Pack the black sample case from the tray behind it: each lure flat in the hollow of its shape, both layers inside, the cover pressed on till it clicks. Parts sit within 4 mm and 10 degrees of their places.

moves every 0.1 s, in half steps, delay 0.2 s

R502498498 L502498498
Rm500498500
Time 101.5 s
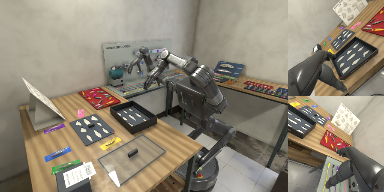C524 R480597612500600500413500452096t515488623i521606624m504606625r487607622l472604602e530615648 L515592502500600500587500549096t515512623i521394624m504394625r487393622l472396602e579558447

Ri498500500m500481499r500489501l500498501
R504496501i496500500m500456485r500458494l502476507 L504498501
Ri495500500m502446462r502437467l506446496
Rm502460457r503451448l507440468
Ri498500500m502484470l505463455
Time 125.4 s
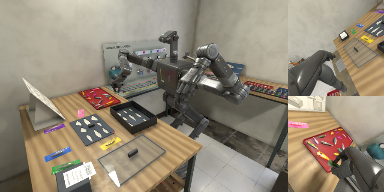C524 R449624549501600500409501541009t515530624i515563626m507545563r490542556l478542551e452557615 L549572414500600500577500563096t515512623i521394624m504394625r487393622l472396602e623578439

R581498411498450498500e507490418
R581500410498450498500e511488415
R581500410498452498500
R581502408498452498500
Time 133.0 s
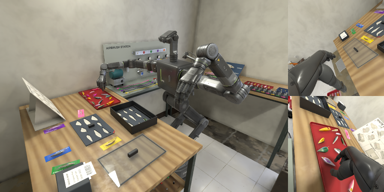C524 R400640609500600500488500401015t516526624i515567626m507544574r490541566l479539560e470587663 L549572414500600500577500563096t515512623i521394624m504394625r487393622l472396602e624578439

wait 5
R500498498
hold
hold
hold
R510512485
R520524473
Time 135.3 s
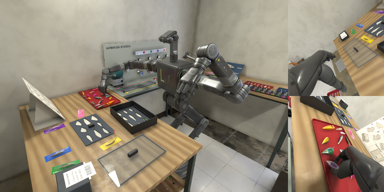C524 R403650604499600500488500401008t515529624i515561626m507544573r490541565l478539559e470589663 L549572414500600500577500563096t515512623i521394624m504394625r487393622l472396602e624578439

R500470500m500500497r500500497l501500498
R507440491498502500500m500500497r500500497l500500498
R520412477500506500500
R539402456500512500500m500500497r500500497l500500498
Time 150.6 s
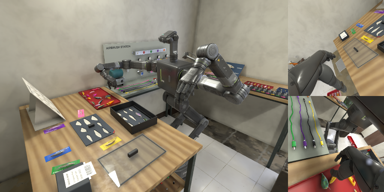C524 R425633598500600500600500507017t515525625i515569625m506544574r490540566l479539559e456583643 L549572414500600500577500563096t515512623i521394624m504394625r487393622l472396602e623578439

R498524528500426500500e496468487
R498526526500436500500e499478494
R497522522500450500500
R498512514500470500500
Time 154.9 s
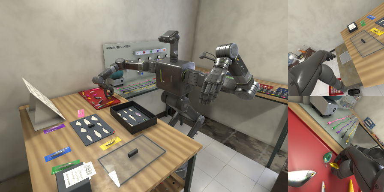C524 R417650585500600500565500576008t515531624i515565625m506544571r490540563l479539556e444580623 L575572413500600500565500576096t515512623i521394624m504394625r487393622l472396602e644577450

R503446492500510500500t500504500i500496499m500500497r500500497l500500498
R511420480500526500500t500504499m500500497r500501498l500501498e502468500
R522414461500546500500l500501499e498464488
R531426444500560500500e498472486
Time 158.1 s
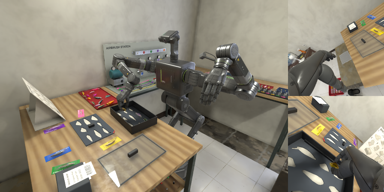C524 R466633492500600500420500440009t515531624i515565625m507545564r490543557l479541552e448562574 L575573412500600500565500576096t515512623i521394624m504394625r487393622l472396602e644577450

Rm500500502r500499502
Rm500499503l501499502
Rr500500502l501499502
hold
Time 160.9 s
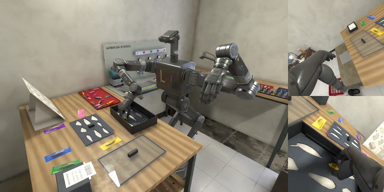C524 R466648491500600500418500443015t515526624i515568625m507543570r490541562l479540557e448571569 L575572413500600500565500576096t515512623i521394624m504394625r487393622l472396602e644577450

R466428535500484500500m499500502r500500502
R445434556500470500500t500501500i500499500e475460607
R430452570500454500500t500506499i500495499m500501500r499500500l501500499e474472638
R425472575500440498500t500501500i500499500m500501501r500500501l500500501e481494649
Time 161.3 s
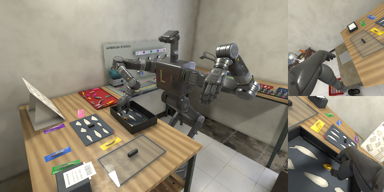C524 R462637495500600500422500438015t515526624i515568625m506543573r490540565l478539559e445564582 L575573412500600500565500576096t515512623i521394624m504394625r487393622l472396602e644577450

R430486572500434498500t500504499i500496499m500501500r500500499l501500500e490508638
R437494565500432500500t500498501i500501501m500500501r500500501l500500501e502502614 Le502500500
R445498556500436500500e509500586
R450498549500442500500e508510564
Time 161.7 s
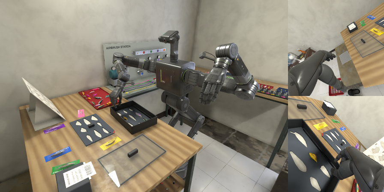C524 R447632511500600501458501409010t515529624i516565625m506544573r490540566l479539559e443564609 L574572413500600500565500576096t515512623i521394624m504394625r487393622l472396602e644577450

R450498545500444500500t500499500e503526555
R452500545500442500500e501544543
R452500547500440500500e499560532
R449500551500434500500e499566522
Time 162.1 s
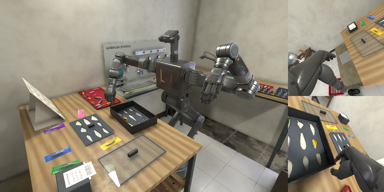C524 R437632520500600501496501400013t515527625i516567626m506543574r490540566l479539560e444568620 L575573413500600500565500576096t515512623i521394624m504394625r487393622l472396602e644578450

R445502556500428500500
R444504558498424500500
R442504558498424500500
R442506560498424500500
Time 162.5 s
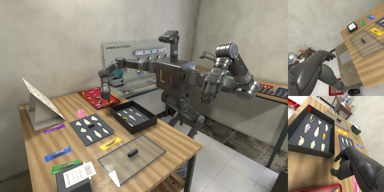C524 R428632530500600501536501407013t515527624i516567626m506543574r490540566l479539560e443579622 L575572413500600500565500576096t515512623i521394624m504394625r487393622l472396602e644577450

R440508559500426500500
R438512561502428502500e490504436
R433516564502428502500e490498422
R429518568502432502500e494498412
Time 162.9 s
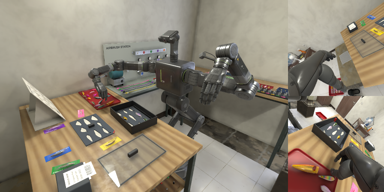C524 R416634541501600499577499436013t515527624i516567626m506543574r490540566l479539560e442582612 L575572413500600500565500576096t515512623i521394624m504394625r487393622l472396602e644577450

R431520566502438502500e497506402
R442518560502452502500e502512407
R454516547504464501500e511514403
R473510530504480503500e509508429
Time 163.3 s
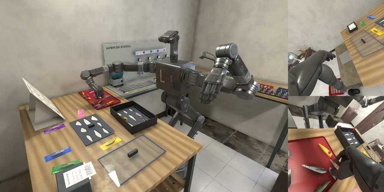C524 R403638554501600499597499475013t515527624i516567626m506543574r490540566l479539560e441583595 L574572413500600500565500576096t515512623i521394624m504394625r487393622l472396602e644577450

Re504502464
hold
hold
hold
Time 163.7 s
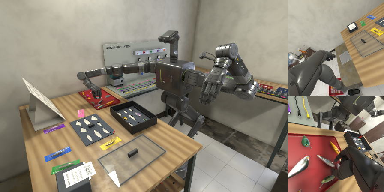C524 R398639559501600499599499486013t515527624i516567626m506543574r490540566l479539560e442584586 L574572413500600500565500576096t515512623i521394624m504394625r487393622l472396602e644577450

R500498502
hold
hold
R500498502
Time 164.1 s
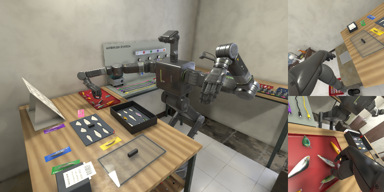C524 R398639559500600500599500486013t515527624i516567626m506543574r490540566l479539560e442584587 L574572413500600500565500576096t515512623i521394624m504394625r487393622l472396602e644577450

hold
hold
hold
R512512512
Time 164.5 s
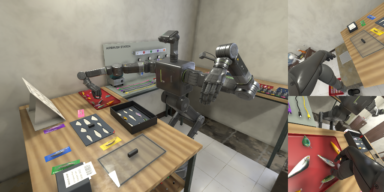C524 R398639559500600500599500486013t515527624i516567626m506543574r490540566l479539560e442584586 L575572413500600500565500576096t515512623i521394624m504394625r487393622l472396602e644577450

R525526522
R527536524
R518538517
R509534507
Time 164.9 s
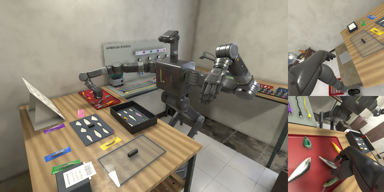C524 R402645562500600500599500487013t515527624i516567626m506543574r490540566l479539560e441584598 L575572413500600500565500576096t515512623i521394624m504394625r487393622l472396602e644577450

R504526503t500503500i500496500
R502516500t500506500i500494500
Ri500493500
R500500502t500505500i500493500
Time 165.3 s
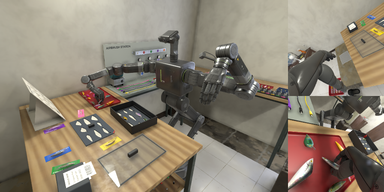C524 R403650563500600500599500486009t515530625i516563626m506544574r490540566l479539560e441587599 L574572413500600500565500576096t515512623i521394624m504394625r487393622l472396602e644577450

Rt500501500i500496499
Rt500506498i501493497m500500499r500500499l500500499
Rt501510497i502490496m500500497r500500497l501500497
hold
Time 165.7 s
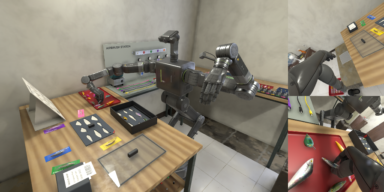C524 R403650563500600500599500486006t515531625i516560626m506544573r490540566l478539559e441587599 L575572413500600500565500576096t515512623i521394624m504394625r487393622l472396602e644577450

R500490500m500500497r500500497l501501497
R500472500m500500497r500500497l501501497
R509444495500508500500m500500497r500500497
R521418485500522500500m500500497r500500497l500500498
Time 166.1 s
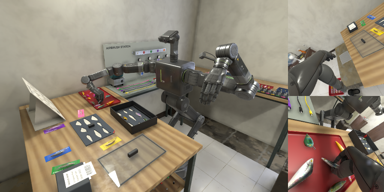C524 R402648562500600500599500486005t515532624i516560625m506544570r490540562l479540556e441586600 L574572413500600500565500576096t515512623i521394624m504394625r487393622l472396602e644577450

R539412470500538500500e502454565
R558422452500552500500m500500497r500501497l500500498e508458576
R574446443500562500500e512470581
R581464436498568500500m500500497r500501498l500501498e514482577
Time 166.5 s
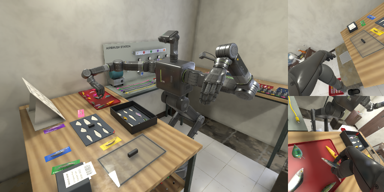C524 R409633557499600501593501464005t515532624i516560625m506544567r490540559l479540553e441578611 L574572413500600500565500576096t515512623i521394624m504394625r487393622l472396602e644578450

R581480436498572498500e516488567
R577488437496572497500m500501498r500501499l500501499
R572496439498572500500
R572500441498574500500
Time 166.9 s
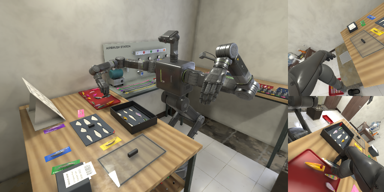C524 R425628544500600501567501426005t515532624i516560625m507544564r490541557l478541551e444575625 L575572413500600500565500576096t515512623i521394624m504394625r487393622l472396602e644577450

R568500442498572500500r499501499l500501500
R566500444498570500500e505468509
R561500449498564500500e503458492
R558500450498560500500
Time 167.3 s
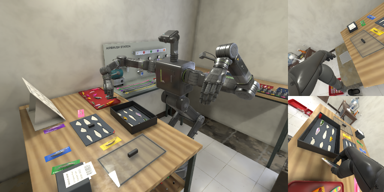C524 R440628531500600501518501402006t515532624i516560625m507545563r490543556l478542551e446571629 L575572413500600500565500576096t515512623i521394624m504394625r487393622l472396602e644577450

R556500452498558500500
R558504454500558500500e488484449
R558504452500560500500e482508436 Le502502500
R561504447498562500500e479520416 Le500500500
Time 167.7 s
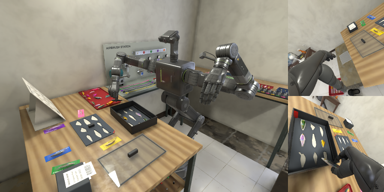C524 R451628521500600501479501402006t515532624i516560625m507545563r490543556l478542551e445565622 L575572413500600500565500576096t515512623i521394624m504394625r487393622l472396602e644577450

R566504440498566500500
R575508433498568500500
R580510430498566500500
R582512432498560500500
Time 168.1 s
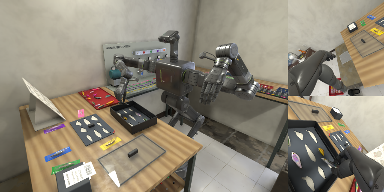C524 R463630510500600501444501417006t515532624i516560625m507545563r490543556l478542551e442566601 L575572413500600500565500576096t515512623i521394624m504394625r487393622l472396602e644577450

R570512440498546500500e532498359
R551510457500532500500
R525506480
R509500495
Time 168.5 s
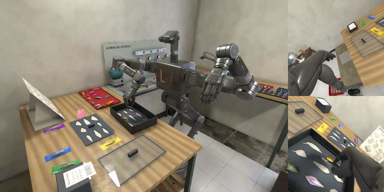C524 R477632498500600500420500440006t515532624i516560625m507545563r490543556l478542551e447566573 L575573412500600500565500576096t515512623i521394624m504394625r487393622l472396602e644577450

hold
hold
Rt502510497
hold
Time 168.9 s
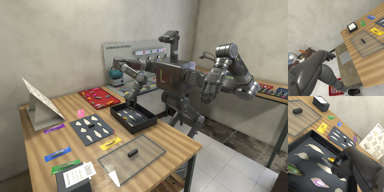C524 R478633497500600500419500442006t515532624i516560625m507545563r490543556l478542551e448567571 L574572413500600500565500576096t515512623i521394624m504394625r487393622l472396602e644577450

hold
hold
R501524504
R501548506
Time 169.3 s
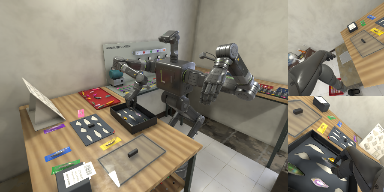C524 R478633497500600500419500441006t516532624i516560625m507545563r490543556l478542551e448567571 L575572413500600500565500576096t515512623i521394624m504394625r487393622l472396602e644577450

R501562506498500500500
R500558502
R502546502e504524486
R502532502t501507498i501494498
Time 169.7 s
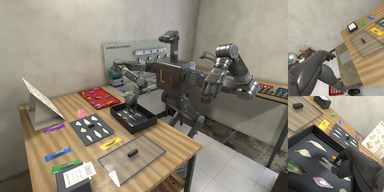C524 R479645497500600500419500442006t516532624i516560625m507545563r490543556l478542551e447574569 L575572413500600500565500576096t515512623i521394624m504394625r487393622l472396602e644577450

R500516502t500502499i500498499
R500508502t500499500i500501500
R498502502t500499500i500501500
Rt500498500i500501500
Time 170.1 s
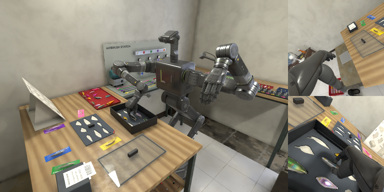C524 R479648497500600499419500442008t515531624i516562626m507545563r490543556l478542551e448576568 L575572413500600500565500576096t515512623i521394624m504394625r487393622l472396602e644578450

R501498504t500498500i499502500
R505498507t500497500i499503500
R500496502t500499500i500502500
R490498496
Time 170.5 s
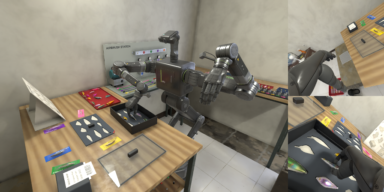C524 R479648498500600499419500442011t515529624i515564626m507545563r490543556l478542551e448576568 L575572413500600500565500576096t515512623i521394624m504394625r487393622l472396602e644578450

R491498494i500501500m500498503r500499502l501498503
Rm500498505r500498506l500499503
Rm500499507r500500505l500498505
R500498502r500500504
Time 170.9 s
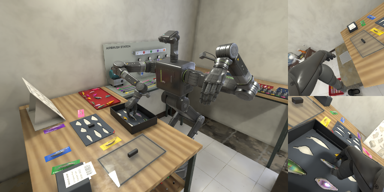C524 R478648497500600499419500442011t515528624i515565626m507543566r490541559l478541553e447576569 L575572413500600500565500576096t515512623i521394624m504394625r487393622l472396602e644578450

Rr500500503l501499504
R499484504m500500502
R497460504m500500502r500500502
R486432514m500500502l500500501
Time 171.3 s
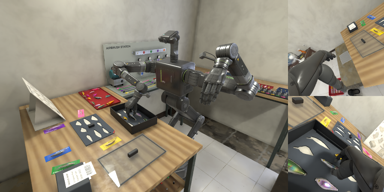C524 R478647497500600499419500442011t515528624i515566626m507543571r490541564l478539558e447576569 L575572413500600500565500576096t515512623i521394624m504394625r487393622l472396602e644578450

R469414532m500500502r500499501e488446553
R443416554t500498500i500501500m499500502r500499501e480446588
R422436573498500500500e475464622
R409464587498498498500m500501501r500500501e478486642
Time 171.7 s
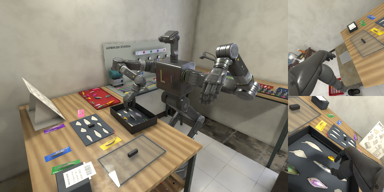C524 R472632502500600499419499442012t515528624i515566626m506543573r490540565l478539559e445567579 L575572413500600500565500576096t515512623i521394624m504394625r487393622l472396602e644578450

R404482592498498498500
R402492592496498497500t500502500i500497500
R403496590496498497500t500507499i500493498m500500498r500500498l501500499
R402500592496498497500t500501500i500498500m499500500r501500500l501500500e523524637
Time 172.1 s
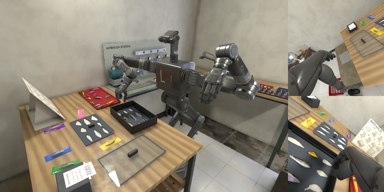C524 R451627522502600497420499440012t515528624i516565626m507544574r490540566l478539559e442567608 L575572413500600500565500576096t515512623i521394624m504394625r487393622l472396602e644578450

R401500592496498497500t500501500m500500501r500500501e533518625
R401498592496496497500t500499501r500500501l500500501
R401498592496496497500
R400500594496498497500
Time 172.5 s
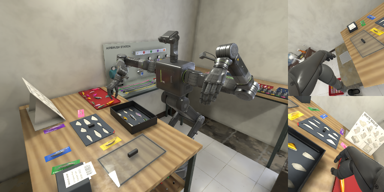C524 R435627537504600495421500439010t515529624i516564626m506544574r490540566l479539559e448571634 L575572413500600500565500576096t515512623i521394624m504394625r487393622l472396602e644578450

R402500592496498497500
R401498592496498497500
R401498590496496497500
R401500590496496497500
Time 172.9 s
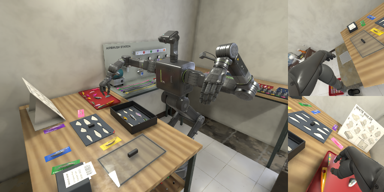C524 R415627556506599492422500438010t515529625i516564626m507544574r490540566l479539560e457577650 L575572413500600500565500576096t515512623i521394624m504394625r487393622l472396602e644578450

R403504590
R403508590498498498500e506500511
R403514590498498498500e498496498
R403518588496496497500
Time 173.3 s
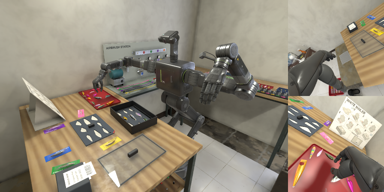C524 R393629576509599490423500436010t515529625i516564626m507544574r490540566l479539560e460579654 L575572413500600500565500576096t515512623i521394624m504394625r487393622l472396602e644578450

R403526588
R405530586498498500500
R405536586498498500500
R415536578
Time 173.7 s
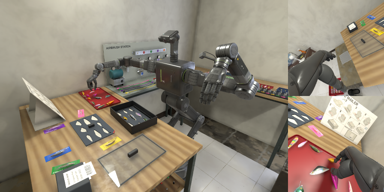C524 R377633591511599488424500435010t515529625i516564626m507544574r490540566l479539560e457579650 L575572413500600500565500576096t515512623i521394624m504394625r487393622l472396602e644577450

R429532564500500500500
R453522543500500500500
R476510523
hold
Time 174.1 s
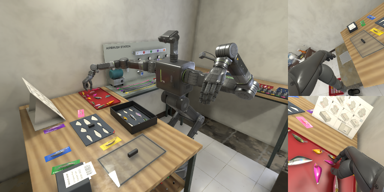C524 R362640605512598486425500434010t515529625i516564626m507544574r490540566l479539560e449583638 L574572413500600500565500576096t515512623i521394624m504394625r487393622l472396602e644577450

hold
hold
hold
hold
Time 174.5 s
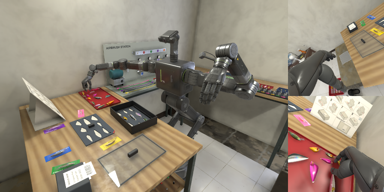C524 R362640605511598487425500434010t515529625i516564626m507544574r490540566l479539560e449583636 L575572413500600500565500576096t515512623i521394624m504394625r487393622l472396602e644577450

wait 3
R500498498
hold
hold
R505506479509492507500e503486507
R509514457518484517500e506486513
R512528451519480519500e504496511
R510536461514484516500e499504504
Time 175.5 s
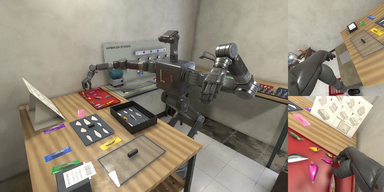C524 R362641603509599491427500432010t515529625i516564626m507544574r490540566l479539560e449581637 L574572413500600500565500576096t515512623i521394624m504394625r487393622l472396602e644577450

R505538479509490509500
R502528490t500505500i500496500
R500520500t500507500i500494500
R502510500t500507500i500494500
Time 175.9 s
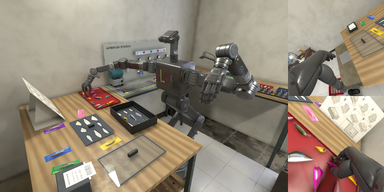C524 R363648596500600500434500425009t515530625i516564626m507544574r490540566l479539560e449582637 L575572413500600500565500576096t515512623i521394624m504394625r487393622l472396602e644578450

Rt500502499i500498499
Rt500506498i501494498m500500499r500500499l500500499
Rt501510496i502490496m500500497r500500497l501500497
Rt501510497
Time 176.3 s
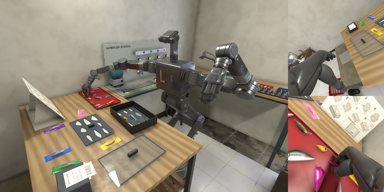C524 R363650596500600500434500425004t515534625i515560626m507544574r490540566l478539559e449583637 L575572413500600500565500576096t515512623i521394624m504394625r487393622l472396602e644578450

Rm500500497r500500497l501501497
R500488500m500500497r500500497
R500470500i501491498m500500497r500500497l500500498
R505440497500498500500m500500497r500500497l500500498
